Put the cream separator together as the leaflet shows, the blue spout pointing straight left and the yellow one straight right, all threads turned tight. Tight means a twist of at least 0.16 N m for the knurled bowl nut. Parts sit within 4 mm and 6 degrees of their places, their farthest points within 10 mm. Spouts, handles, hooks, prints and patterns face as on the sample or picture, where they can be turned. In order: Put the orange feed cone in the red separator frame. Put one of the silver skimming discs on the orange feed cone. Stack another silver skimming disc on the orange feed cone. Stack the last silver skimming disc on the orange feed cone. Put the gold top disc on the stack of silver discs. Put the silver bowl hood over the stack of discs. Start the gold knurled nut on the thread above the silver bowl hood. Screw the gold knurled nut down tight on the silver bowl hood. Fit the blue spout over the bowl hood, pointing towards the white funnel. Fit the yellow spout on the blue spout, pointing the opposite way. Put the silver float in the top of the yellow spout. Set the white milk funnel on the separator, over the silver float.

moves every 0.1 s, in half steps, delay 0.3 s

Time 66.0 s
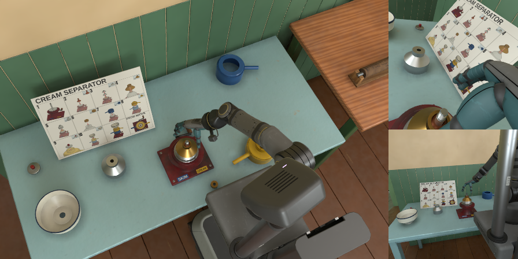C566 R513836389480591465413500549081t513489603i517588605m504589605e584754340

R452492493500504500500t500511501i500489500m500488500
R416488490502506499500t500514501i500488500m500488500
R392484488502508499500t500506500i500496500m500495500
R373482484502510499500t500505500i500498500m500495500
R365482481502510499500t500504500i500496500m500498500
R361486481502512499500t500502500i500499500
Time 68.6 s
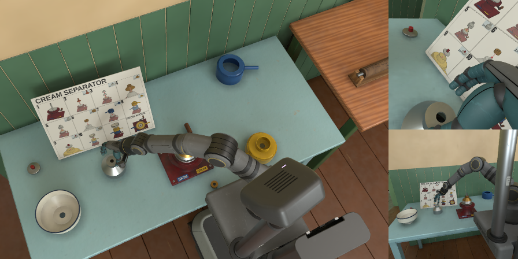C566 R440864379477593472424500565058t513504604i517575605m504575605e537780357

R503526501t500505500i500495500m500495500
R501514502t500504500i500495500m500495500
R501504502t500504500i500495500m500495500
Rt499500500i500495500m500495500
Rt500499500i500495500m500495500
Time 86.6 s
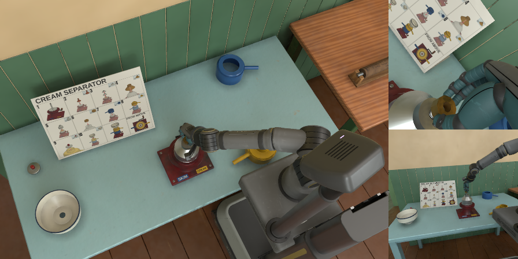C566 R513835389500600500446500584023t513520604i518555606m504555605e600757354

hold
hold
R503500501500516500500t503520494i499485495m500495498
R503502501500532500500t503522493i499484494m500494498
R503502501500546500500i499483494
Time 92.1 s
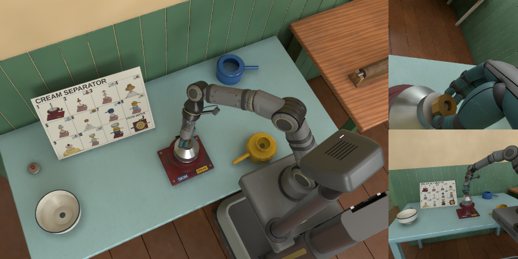C566 R513838389500600501448501414027t512517605i518558605m504556606e592764380

R503498503500626500500t502520495i499488497m500492497
R503498503501614502500t503520495i499487497
R503498501501602502500e522488448
R502498499501592502500i500486496m501491497
R500498500501586502500t501518494i500485495
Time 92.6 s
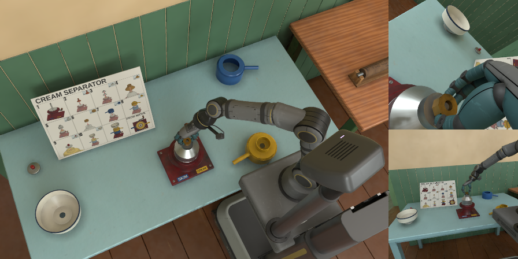C566 R513838389502600500401502490023t512521604i518557605m503556605e603756366

R500498500501588502500e490500465
R500498500501594502500
R500498500503602501500
R501496502504616500500
R501496502504630500500
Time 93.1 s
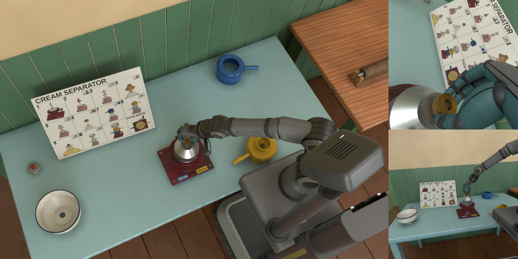C566 R513838389501600498418502557022t512522604i518557605m504556605e604756358

R501496502504640499500
R501496502504644499500
R500496500504646499500
R500496500502646499500t504520494i499488496m500493497
R500496500502646499500
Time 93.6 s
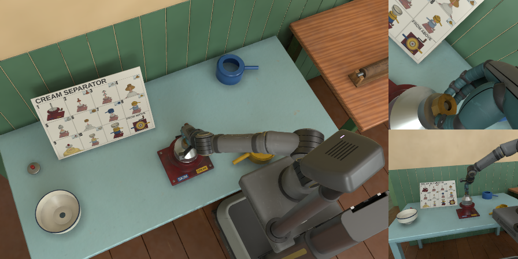C566 R513838389499600498483502598023t511520604i519556605m504555605e590761351

R500496500499644498500t504518495i499490497m500494498
R500498500501622497500t502507499i499496499m500497499
R500498500499590498500t500499500i501500500m501500500
R502498499499554498500t500499500i500501500m500501500
Rt500498500i500501500m500501500
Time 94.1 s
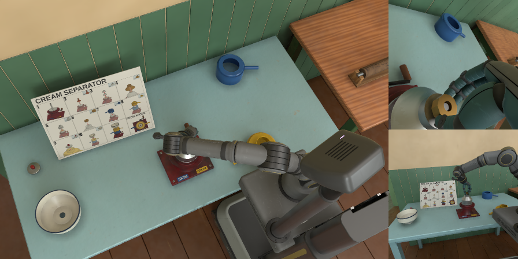C566 R513838389498600500580501560024t511520604i518556605m504556606e569777351

Rt501498500i500502500m500501500
Rt501496500i500504500m500504499
Rt501497500i500505500m500505499
Rt501499500i499503500
R501498502500492500500
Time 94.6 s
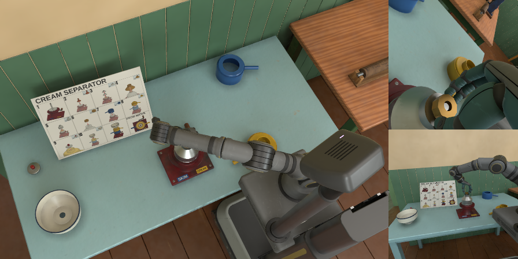C566 R513838389499600500592501540029t511517604i519559605m504558606e565782354

R501498502500472500500t501500500
R501498502500442500500
R503500501500408500500e553444459
R503498501500382500500
R503498501500366500500
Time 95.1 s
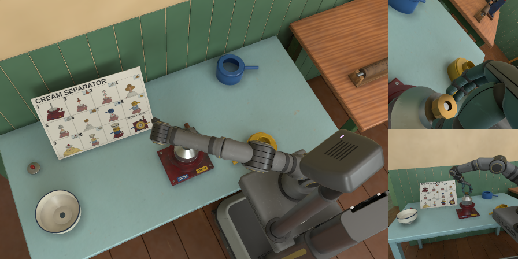C566 R513838389499600500586501551035t512515604i518563605m504563605e567780352

R503498501500360500500
R501500502500358500500
R500500500502356499500
R502500499500356500500
R501500497500362500500
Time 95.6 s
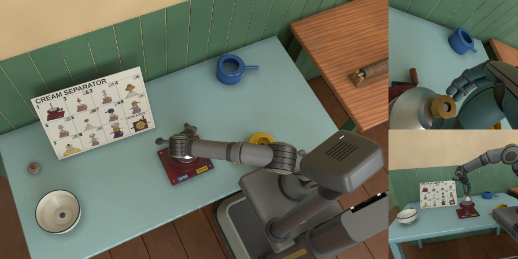C566 R513838389500600499514501599035t512515604i518563605m504563605e585764349

R502500499501372502500
R502500499499384503500
R503498501499396503500
R501496504501406502500
R500496506501414502500e511498532
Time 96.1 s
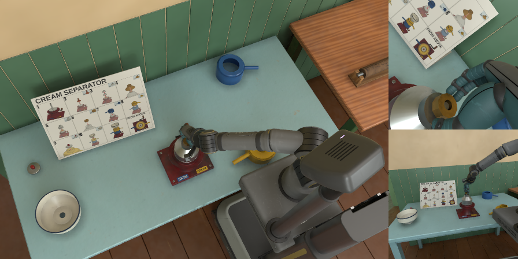C566 R513839389501600499428502569035t512515604i518563605m504563605e602756357

R498498505501414502500
R498496505501408502500e493506546
R499496503499398503500
R499496503499386503500
R498496501497372503500
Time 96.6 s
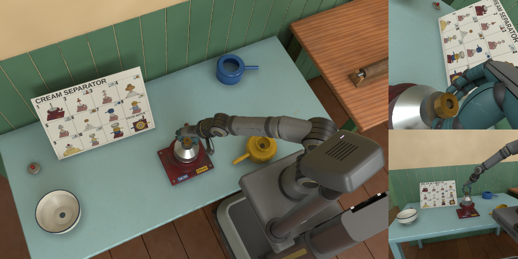C566 R514839389502600500401502514035t512515604i518563605m504563605e604756363

R498496501497364503500
R499498503497358503500
R501498504498370501500t500505500i500496500m500496500
R503500503498390501500
R503500503i500496500m500496500
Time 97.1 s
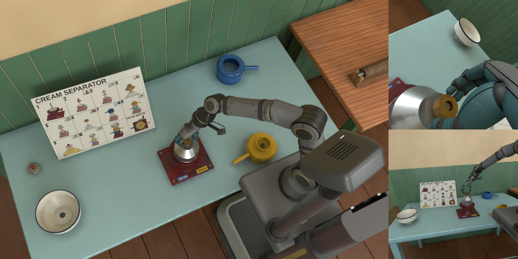C566 R513838389501600501426501433035t512515604i518563605m504563605e596762377

R503500503500490500500t500499500i500496500m499496500
R503500501500548500500i500496500m499496500
R503498501500596500500i500501500m500496500
R503498501500624500500t500501500i500499500m501500500
R503498503500638500500t501509499i500495499m500498499
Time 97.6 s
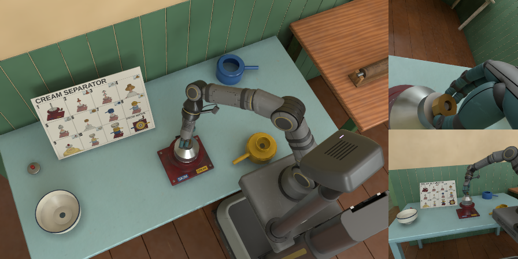C566 R513838389500600500460500408027t513518604i518558605m503558605e590767383

R503500503500636500500t502517496i499489497m500495498
R503500503500626500500t502521494i499487496m500493498
R503500503501614502500i499487496m500493498
R503498503501602502500t502519494i500485495m500492497
R503498501501592502500e512492454
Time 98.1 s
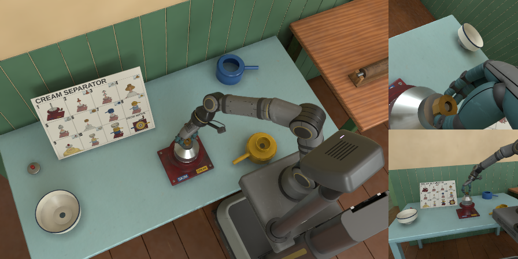C566 R513838389502600500405502470023t512521604i518557605m503556605e602758369

R503498501501584502500
R503498501500584500500
R503498501500594500500e481502463
R501498502502602499500
R501496502504614500500
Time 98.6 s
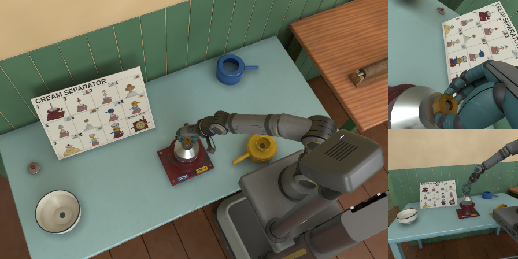C566 R513838389501600498409502542022t512522604i519557605m503556605e605756360

R501496504506628500500
R501496504506638500500
R501496504504644499500
R503496501504646499500
R503496501502646499500
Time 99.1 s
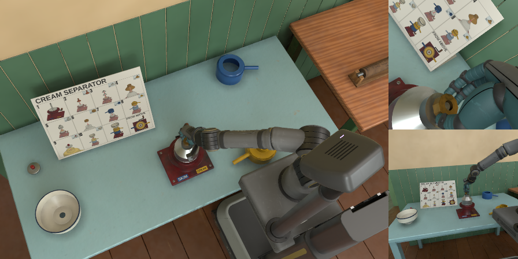C566 R513838389500600498458502591022t512522604i519557605m503556605e595759352

R503496501502646499500t504520494i498486496m501493498
R503498501500644500500
R503498501499628498500t502510498i499493498m500497499
R501500502499598498500t499500500i501500500m499500500
R501500502499564498500t499499500i501501500m500501500
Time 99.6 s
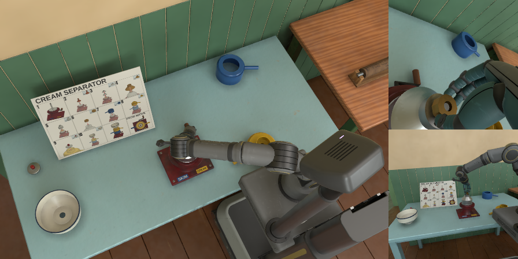C566 R513838389499600500556501583022t512521604i518556605m503555605e573773349

R501500502500534500500t499499500i501501500m500502500
Rt500498500i500502500m500502500
Rt501498500i500503500m500503500
Rt501496500i500504500m500505500
Rt501498500
